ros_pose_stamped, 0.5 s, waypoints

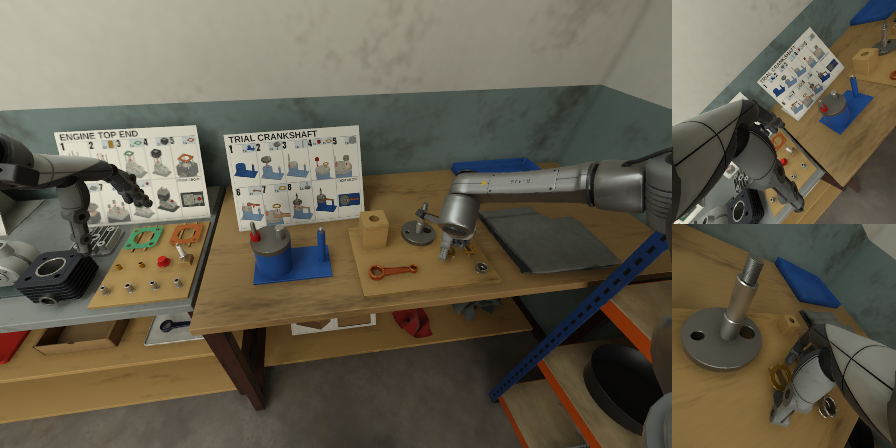R 633 -449 24, 0 1 -100, 60 -80 -1, 29, tips 15 19 122, 17 82 123, 7 47 81, -11 43 72. L 549 270 324, 0 0 -100, -94 34 0, 104, tips 9 10 133, 25 -112 135, 6 -113 135, -11 -113 131. Base. Camera 138 -16 631, 73 -14 -66, -19 -98 0
right_pose: {position: {x: 0.6333, y: -0.4494, z: 0.0238}, orientation: {x: -0.949, y: -0.316, z: -0.001, w: 0.004}}
right_gripper: {position: 0.0293}
right_thumb: {thumb_x: 0.0145, thumb_y: 0.0191, thumb_z: 0.1221}
right_index: {index_x: 0.0166, index_y: 0.0824, index_z: 0.1234}
right_middle: {middle_x: 0.0065, middle_y: 0.0468, middle_z: 0.0806}
right_ring: {ring_x: -0.0108, ring_y: 0.0434, ring_z: 0.0716}
left_pose: {position: {x: 0.5490, y: 0.2701, z: 0.3245}, orientation: {x: -0.575, y: 0.818, z: -0.001, w: 0.001}}
left_gripper: {position: 0.1037}
left_thumb: {thumb_x: 0.0088, thumb_y: 0.0099, thumb_z: 0.1331}
left_index: {index_x: 0.0249, index_y: -0.1124, index_z: 0.1349}
left_middle: {middle_x: 0.0065, middle_y: -0.1126, middle_z: 0.1353}
left_ring: {ring_x: -0.0113, ring_y: -0.1132, ring_z: 0.1313}
base: {forward: 0.0000, left: 0.0000, turn_left: 0.000}

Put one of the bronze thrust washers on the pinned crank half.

right_pose: {position: {x: 0.6322, y: -0.4492, z: 0.0217}, orientation: {x: -0.949, y: -0.316, z: -0.001, w: 0.003}}
right_gripper: {position: 0.0228}
right_thumb: {thumb_x: 0.0155, thumb_y: 0.0231, thumb_z: 0.1221}
right_index: {index_x: 0.0176, index_y: 0.0773, index_z: 0.1234}
right_middle: {middle_x: 0.0073, middle_y: 0.0468, middle_z: 0.0802}
right_ring: {ring_x: -0.0108, ring_y: 0.0434, ring_z: 0.0718}
left_pose: {position: {x: 0.5490, y: 0.2701, z: 0.3244}, orientation: {x: -0.575, y: 0.818, z: -0.001, w: 0.001}}
base: {forward: -0.0001, left: 0.0000, turn_left: 0.000}
